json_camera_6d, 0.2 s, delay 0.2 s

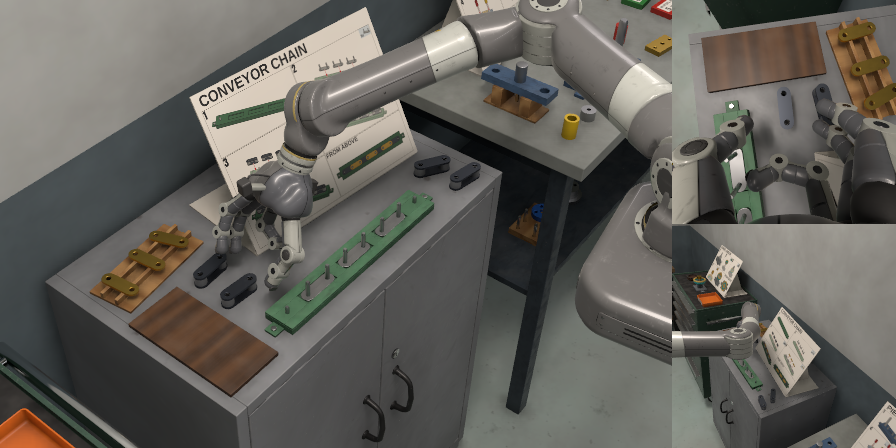R -134 57 1639, -38 85 36, -62 -52 58, 81, tips 0 -54 176, 30 51 178, 0 50 178, -30 -25 119. Base. Camera 1210, 0 -74 -67
{"arm": {"position": [-0.134, 0.057, 1.639], "rotation": [-0.684, 0.000, -0.729, -0.621, -0.523, 0.583], "gripper": 0.081, "thumb": [0.000, -0.054, 0.176], "index": [0.030, 0.051, 0.178], "middle": [0.000, 0.050, 0.178], "ring": [-0.030, -0.025, 0.119]}, "base": [0.000, 0.000, 0.000]}

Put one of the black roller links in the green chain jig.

{"arm": {"position": [-0.160, 0.074, 1.633], "rotation": [-0.588, 0.058, -0.807, -0.733, -0.459, 0.502], "gripper": 0.081, "thumb": [0.000, -0.055, 0.176], "index": [0.030, 0.051, 0.178], "middle": [0.000, 0.050, 0.178], "ring": [-0.030, -0.025, 0.120]}, "base": [0.000, 0.000, 0.000]}
